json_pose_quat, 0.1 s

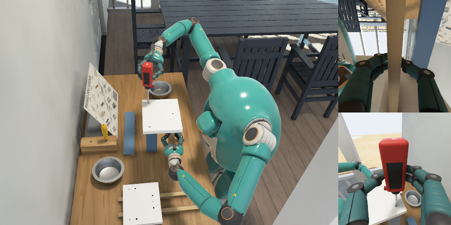R 402 -150 517, 44 88 -15, 89 -45 1, 35, tips 0 -26 144, 12 26 146, -12 26 146. L 312 -37 232, -19 -98 -2, 98 -19 3, 11, tips 0 14 145, 12 -14 146, -12 -13 146. Base. Camera 619 884 1283, -22 -70 -68, -96 27 4
{"right": {"position": [0.402, -0.150, 0.517], "rotation": [0.339, -0.645, -0.401, -0.555], "gripper": 0.035, "thumb": [0.000, -0.026, 0.144], "index": [0.012, 0.026, 0.146], "middle": [-0.012, 0.026, 0.146]}, "left": {"position": [0.312, -0.037, 0.232], "rotation": [0.454, 0.559, 0.446, -0.532], "gripper": 0.011, "thumb": [0.000, 0.014, 0.145], "index": [0.012, -0.014, 0.146], "middle": [-0.012, -0.013, 0.146]}, "base": [0.000, 0.000, 0.000]}

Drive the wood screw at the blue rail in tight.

{"right": {"position": [0.402, -0.150, 0.503], "rotation": [0.338, -0.649, -0.401, -0.551], "gripper": 0.020, "thumb": [0.000, 0.010, 0.126], "index": [0.012, -0.005, 0.134], "middle": [-0.012, -0.006, 0.133]}, "left": {"position": [0.312, -0.037, 0.233], "rotation": [0.454, 0.560, 0.445, -0.531], "gripper": 0.000, "thumb": [0.000, -0.021, 0.123], "index": [0.012, 0.016, 0.129], "middle": [-0.012, 0.016, 0.130]}}
